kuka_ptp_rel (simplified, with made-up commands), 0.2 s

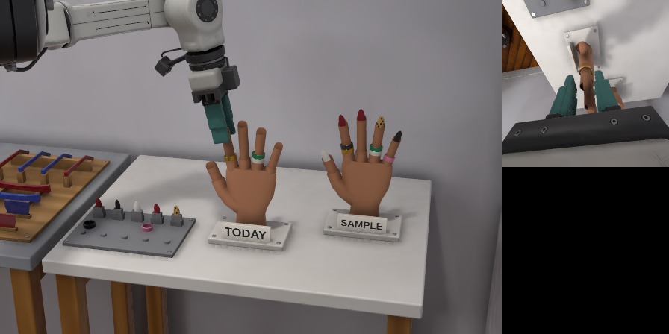R joints -38 72 85 70 -82 -81 55, 901 -55 193, 2 -21 -98, 100 8 0, 30. Torso joints 518. Base. Camera -386 -508 711, 88 27 -39, 30 -95 0

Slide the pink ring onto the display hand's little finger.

PTP_REL {A1 -2.68, A2 2.45, A3 -0.01, A4 2.79, A5 -1.47, A6 -1.61, A7 -3.30}
